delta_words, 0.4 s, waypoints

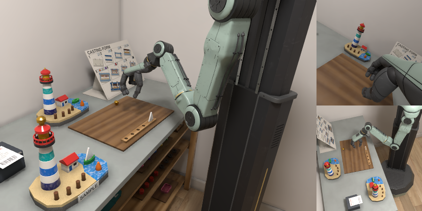R -103 483 1135, -11 99 -7, -86 -6 51, 33, tips 20 29 148, 31 82 150, 8 81 150, -13 49 79. Base. Camera 634, 3 43 90, 100 -6 0

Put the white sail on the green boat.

R right 108 down 68 near 7 tipnear 2 tipleft 1 close 1t500501500i500501500m500501500r500499500 B500500500
